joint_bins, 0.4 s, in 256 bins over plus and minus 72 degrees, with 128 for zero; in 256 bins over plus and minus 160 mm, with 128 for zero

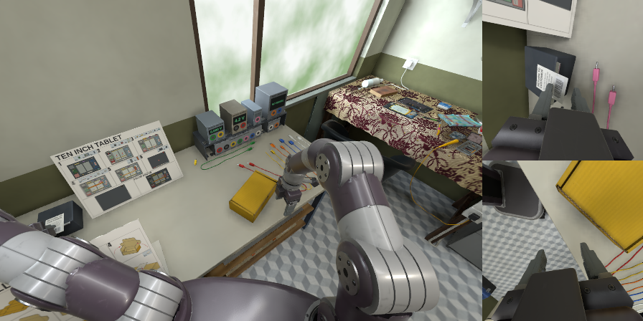R joints -8 22 39 83 5 40 -107, 448 -118 111, -6 5 -100, 93 36 -4, 68. L joints 79 59 -1 89 -96 -24 -29, 255 730 84, 48 37 -80, -64 -48 -61, 39. Torso joints 673. Base. Camera 22 10 790, 69 7 -72, 10 -100 0

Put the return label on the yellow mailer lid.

128 128 128 128 128 128 128 185 125 132 124 123 118 129 141 105 128 128 128 128
